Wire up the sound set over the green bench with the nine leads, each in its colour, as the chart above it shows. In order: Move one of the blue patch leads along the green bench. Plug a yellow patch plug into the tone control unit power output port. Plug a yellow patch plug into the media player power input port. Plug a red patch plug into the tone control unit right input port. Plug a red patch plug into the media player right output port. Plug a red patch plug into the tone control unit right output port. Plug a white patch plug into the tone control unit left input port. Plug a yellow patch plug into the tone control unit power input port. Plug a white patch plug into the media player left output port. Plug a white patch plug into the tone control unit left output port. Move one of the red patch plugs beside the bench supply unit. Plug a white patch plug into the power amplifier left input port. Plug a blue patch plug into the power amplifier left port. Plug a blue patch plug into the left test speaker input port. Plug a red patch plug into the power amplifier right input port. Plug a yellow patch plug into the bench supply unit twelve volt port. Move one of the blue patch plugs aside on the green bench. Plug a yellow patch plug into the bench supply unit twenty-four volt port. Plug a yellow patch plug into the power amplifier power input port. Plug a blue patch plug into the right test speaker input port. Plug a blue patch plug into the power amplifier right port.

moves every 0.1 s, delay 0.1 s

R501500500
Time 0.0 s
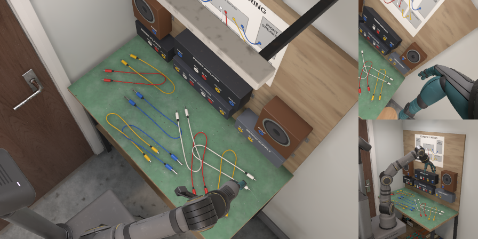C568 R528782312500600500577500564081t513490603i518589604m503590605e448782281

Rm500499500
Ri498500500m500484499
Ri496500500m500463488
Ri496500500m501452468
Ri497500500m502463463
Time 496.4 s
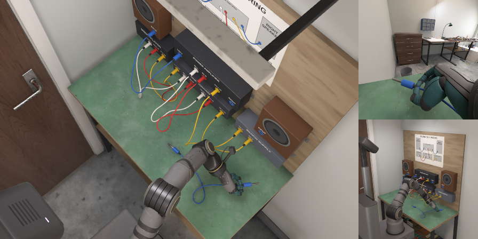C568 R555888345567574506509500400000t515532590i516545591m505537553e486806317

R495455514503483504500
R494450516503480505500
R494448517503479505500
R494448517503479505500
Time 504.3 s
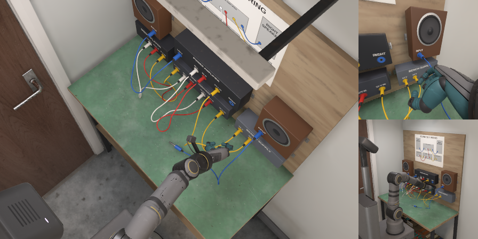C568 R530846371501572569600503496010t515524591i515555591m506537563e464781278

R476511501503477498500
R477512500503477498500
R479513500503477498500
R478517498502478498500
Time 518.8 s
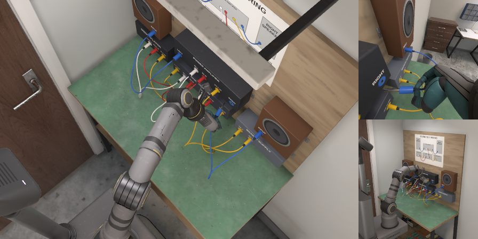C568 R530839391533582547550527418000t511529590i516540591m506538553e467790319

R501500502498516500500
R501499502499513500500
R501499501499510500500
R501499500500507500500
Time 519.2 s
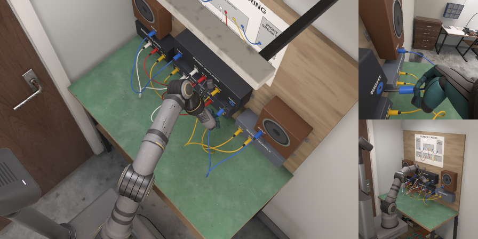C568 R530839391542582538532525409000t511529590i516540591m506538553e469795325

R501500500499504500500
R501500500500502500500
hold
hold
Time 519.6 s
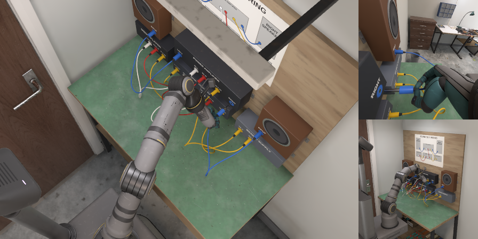C568 R531839391545583534526525407000t511529590i516540591m506538553e470797328

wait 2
R502500501500501499500
R503500502
R505500503
R505499503500500499500
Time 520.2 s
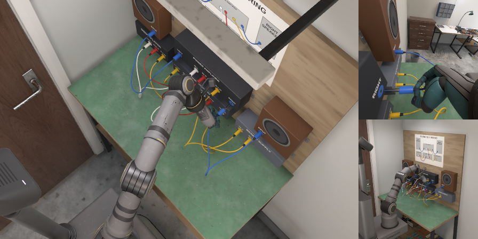C568 R531840392546582534525525406000t511529590i516540591m506538553e470797328

R505499503
R504500503
R505500504501498499500
R505500504502495499500
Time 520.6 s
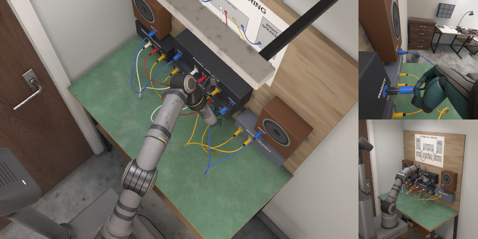C568 R532839393547582534525524406000t511529590i516540591m506538553e471799330

R506499504502493498500
R506499504502492497500
R506499504502491497500
R507500505502491497500t505511495i502490493
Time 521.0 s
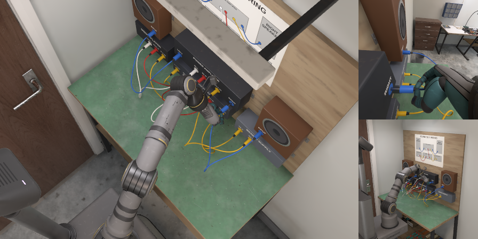C568 R534839395546580539534526409000t511529590i516540591m506538553e471798329

R507500506502491498500t505513494i503489491
R506501507502492498500t505514493i503487490
R506500507502494498500t505516492i503486489
R507500507502496498500t506517490i504485487
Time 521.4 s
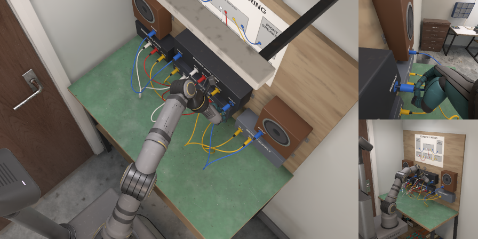C568 R535839397544578546543526414000t511529590i516541591m506538553e470796326

R509501509t506519489i504483485
R510501510i504483486
R510501511500499500500
R507501510
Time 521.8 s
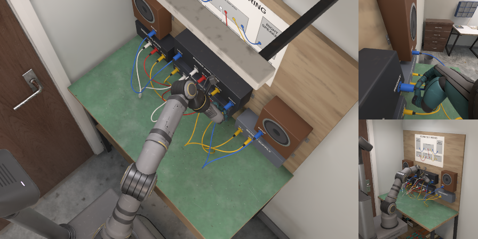C568 R537839398544576547545527415000t511530590i516541591m506538553e471797327

R504500508
R504500507
R504500503
R503500499
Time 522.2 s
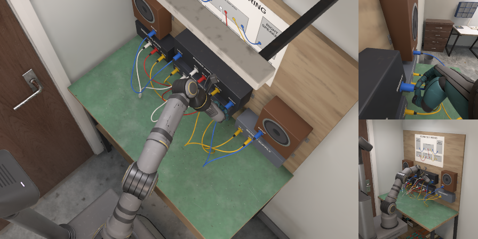C568 R538839399544577547545527415000t511531590i516542591m506538553e471798328

R501500497
R500500497
R500500497
hold
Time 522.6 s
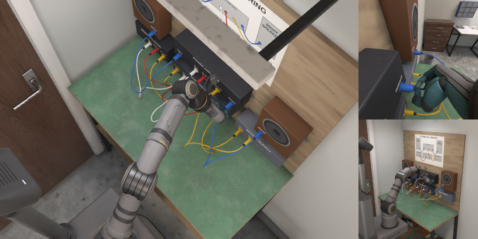C568 R538839398543576548546527415000t511531590i516541591m506538553e471796326

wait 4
Rt505515491i503486488m500499501
Rt504506496i501497495m500500502
Rt504497500i499510500m499499506
Rt503494501i498514501m499498507
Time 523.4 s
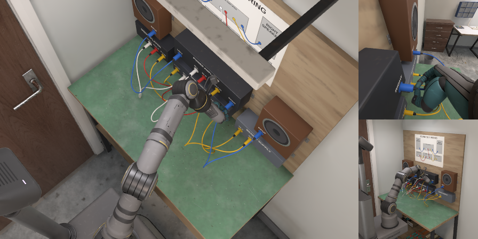C568 R538840398543577548546527415000t511530590i516541591m506538554e471796326

R500499498t503494501i498514501m500499504
Rt502495501i499508501m500500502
Rt501498500i500502500m500500502
Rm500500503
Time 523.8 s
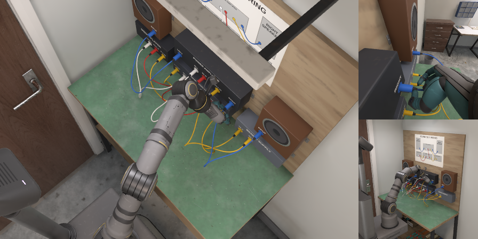C568 R538839398543577548546527415010t515524591i515555591m505536559e471796326

R499495498i500499500
R496487495
R490482489499499500500
R483482483498498498500t500501500
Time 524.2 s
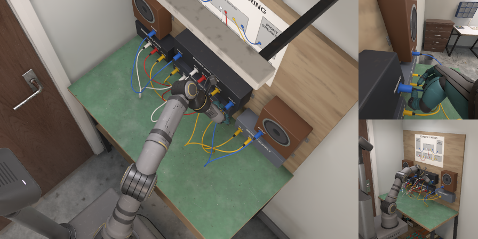C568 R537838397543576548546527415010t515523591i515555591m505536562e470795325

R474487476497496496500
R465493469496494494500
R459498463494492492500
R456501461494492492500t500499500i500501500
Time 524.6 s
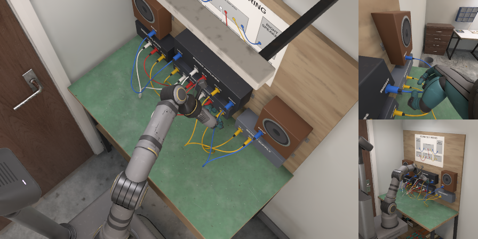C568 R529833390544576547551522417009t515524591i515555591m505536562e463788316

R456502461493492492500t499493500i499506500
R458502462494493492500t498488501i498512500
R462501465494494493500t498485503i498516503
R466501470495494494500t499485508i499518510
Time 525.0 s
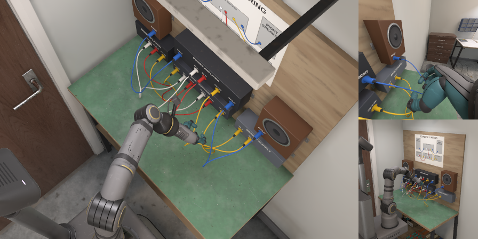C568 R513833376548574547561510421017t514519591i514560592m505536562e450782301

R472501476495495495500t499485512i499518513
R479501481496496496500t502481509i500513509
R487501487t502484504i501507503
R494501493499499499500t500491500i501505499
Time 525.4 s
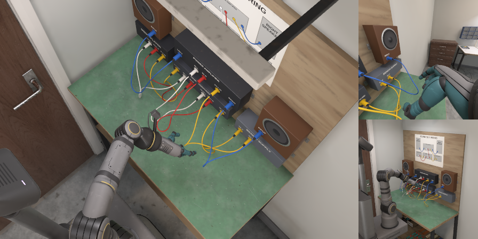C568 R503834367550573546566501425049t513499603i512584604m505536562e441781290

Rt498497500
Rt498499500
Ri500501500
hold
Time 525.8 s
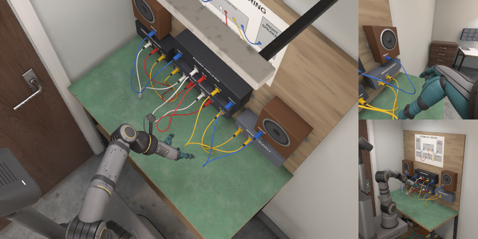C568 R501834365551573546567500426060t513490603i513589604m505536562e440782288

hold
hold
hold
hold
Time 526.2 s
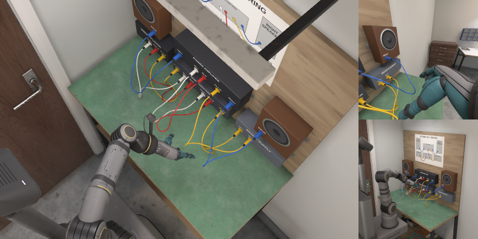C568 R501834365551573546567500426061t513490603i513589604m505536562e440782288

hold
hold
hold
hold
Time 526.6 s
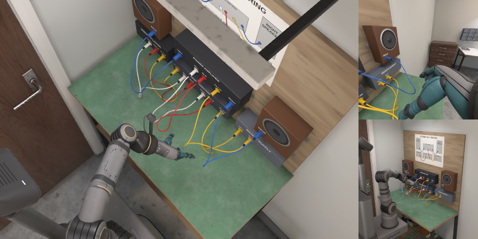C568 R501834365551573546567500426061t513490603i513589604m505536562e440782288

hold
hold
hold
hold
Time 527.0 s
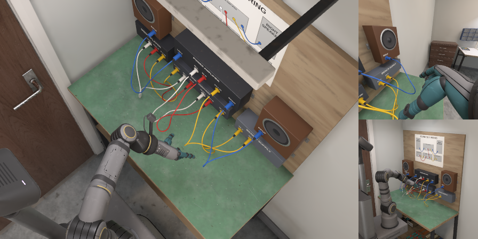C568 R501834365551573546567500426061t513490603i513589604m505536562e440782288

done
